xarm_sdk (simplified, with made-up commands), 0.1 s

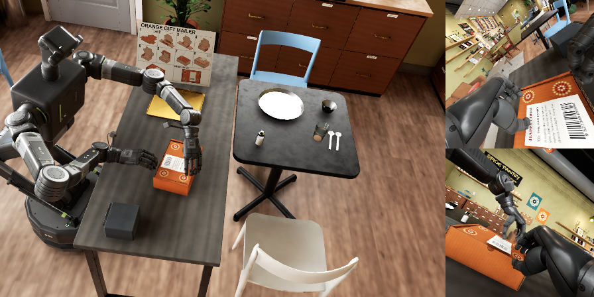R 534 -78 98, 69 25 -67, 68 6 73, 19, tips 15 30 124, 21 64 126, 4 64 125, -12 64 121, -28 67 109. L 682 -46 96, 9 -22 -97, -41 88 -24, 50, tips 14 -14 124, 21 -79 126, 4 -79 125, -12 -80 121, -28 -81 109. Base. Camera 970 -1032 1385, -10 66 -74, 95 29 13
right.set_servo_cartesian([533.8, -78.2, 97.6, 132.9, -7.5, 103.1])
right.set_gripper_position(172)
right.move_thumb(14.8, 29.7, 124.5)
right.move_index(21.4, 64.4, 125.8)
right.move_middle(3.6, 63.8, 125.4)
right.move_ring(-12.4, 64.5, 121.5)
right.move_little(-27.9, 66.7, 109.2)
left.set_servo_cartesian([682.0, -45.8, 95.6, -166.4, -0.3, -155.3])
left.set_gripper_position(443)
left.move_thumb(13.7, -13.7, 124.0)
left.move_index(21.3, -78.6, 125.7)
left.move_middle(4.0, -78.8, 125.1)
left.move_ring(-12.3, -79.6, 121.3)
left.move_little(-27.6, -81.2, 109.0)
base.move(0.0, 0.0, 0.0)

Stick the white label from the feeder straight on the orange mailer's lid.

right.set_servo_cartesian([543.6, -89.4, 83.8, 137.1, -5.3, 99.1])
right.set_gripper_position(169)
right.move_thumb(14.7, 29.7, 124.4)
right.move_middle(3.7, 63.5, 125.3)
right.move_ring(-12.4, 63.9, 121.2)
right.move_little(-27.9, 66.8, 109.2)
left.set_servo_cartesian([684.9, -45.8, 89.4, -166.1, -0.1, -155.6])
left.set_gripper_position(466)
left.move_thumb(8.6, -10.9, 123.7)
left.move_index(21.2, -78.8, 125.7)
left.move_middle(4.0, -78.5, 124.9)
left.move_ring(-12.2, -79.7, 121.3)
left.move_little(-27.6, -80.5, 108.8)
base.move(0.1, -0.2, 0.0)
